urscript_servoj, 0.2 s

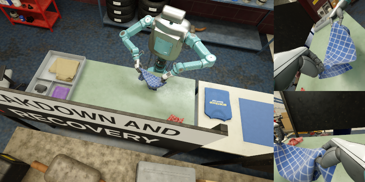R joints 54 42 -58 112 51 -47 74, 499 -40 210, -6 73 -68, 100 8 0, 0, tips 16 45 121, 21 56 125, 4 50 122. L joints 105 58 -103 111 82 -47 18, 504 202 237, 2 -1 -100, -78 62 -2, 0, tips 16 -43 122, 20 -54 125, 4 -53 124. Torso joints 354. Base. Camera 1387 332 1585, -42 -20 -89, -51 86 5
servoj([0.9396, 0.7255, -1.0086, 1.9606, 0.8893, -0.8128, 1.2972]) # right
rq_move(255) # right
set_thumb([0.016, 0.045, 0.121]) # right
set_index([0.021, 0.056, 0.125]) # right
set_middle([0.004, 0.050, 0.122]) # right
servoj([1.8286, 1.0124, -1.7954, 1.9323, 1.4240, -0.8182, 0.3196]) # left
rq_move(255) # left
set_thumb([0.016, -0.043, 0.122]) # left
set_index([0.020, -0.054, 0.125]) # left
set_middle([0.004, -0.053, 0.124]) # left
set_torso([0.354])
set_base([0.000, 0.000, 0.0000])

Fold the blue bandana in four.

servoj([0.9572, 0.7377, -1.0172, 1.9948, 0.8912, -0.8567, 1.2939]) # right
set_thumb([0.019, 0.069, 0.108]) # right
set_index([0.019, 0.034, 0.114]) # right
set_middle([0.005, 0.044, 0.119]) # right
servoj([1.8894, 1.0280, -1.7748, 1.9680, 1.4642, -0.8912, 0.3467]) # left
set_thumb([0.019, -0.071, 0.107]) # left
set_index([0.020, -0.032, 0.114]) # left
set_middle([0.005, -0.044, 0.119]) # left
set_torso([0.356])
